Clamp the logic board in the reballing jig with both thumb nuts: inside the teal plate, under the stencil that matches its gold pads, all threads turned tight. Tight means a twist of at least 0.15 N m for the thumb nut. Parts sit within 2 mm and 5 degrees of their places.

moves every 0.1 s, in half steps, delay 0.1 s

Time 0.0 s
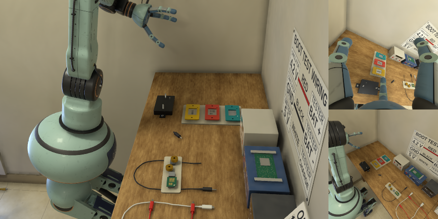C532 R502620597591535476477495403142t500418647i571541647m429541647e441555536

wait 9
R500502500t500501500i499500500m501500500
R506508501508506502500t500512500i490494500m510494500
R511516503517514504500
R518530498526524508500t500511500i491495500m509495500
R523540495536534508500t500507499i491495499m509495499
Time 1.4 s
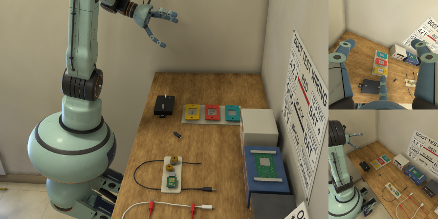C532 R503621597589538474472501404129t500428647i563536647m437536647e441555538

R525544487540542508500t500506500i491495500m509495500
R524546483542548507500t500505500i491495500m509495500
R521546477541550505500t500506500i490494500m510494500
R520546476539550502500t500507500i496498500m504498500
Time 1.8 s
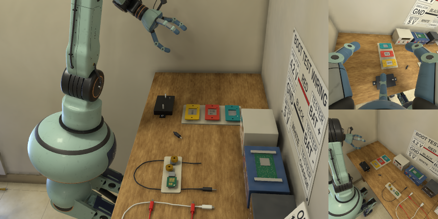C532 R508631594576552461443524421109t500436647i553531647m447531647e443556545

R516544473537552498500t500508500i496498500m504498500
R515542474536554497500t500508500i498499500m502499500
R515538474535554495500t500502500i491494499m509494499
R515536474533556496500i498499500m502499500
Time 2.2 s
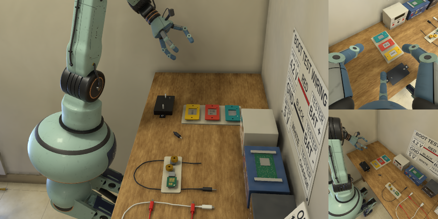C532 R511642588558565451419542460094t500444647i547528647m453528647e446557549

R513536475530558495500t500502500
R511536477528556492500
R511536477527558490500
R511534477525558491500t500501500
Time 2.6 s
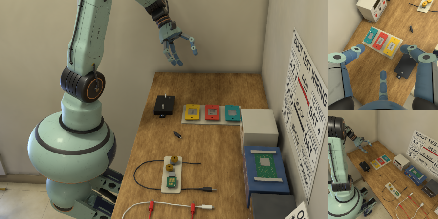C532 R514650582539575446414551509089t500447647i545526647m455526647e450558553

R513530480524558490500
R512528481521558489500
R512528481521558489500
R513528480520560490500
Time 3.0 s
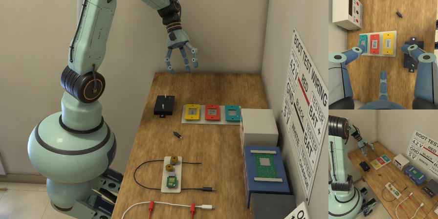C532 R516658578520582447433551554089t500447647i545526647m455526647e455560554

R516524481519562488500
R517522482516562488500
R517514482514560489500
R517508482514562489500
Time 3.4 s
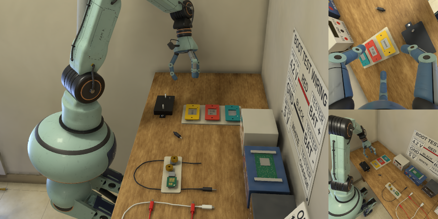C532 R519663574504588453471546584089t500447647i545526647m455526647e460562554

R520504483513562487500
R524502483511562488500
R526500481511562488500
R526500481511560488500
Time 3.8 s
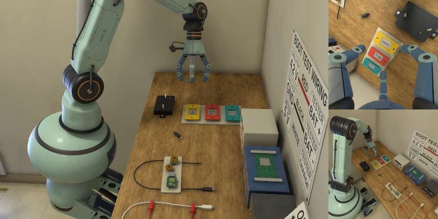C532 R523665570492593464518537591089t500447647i545526647m455526647e464564553

R529500482510562489500
R532502480508564490500
R536504478507562489500
R537504477507562489500
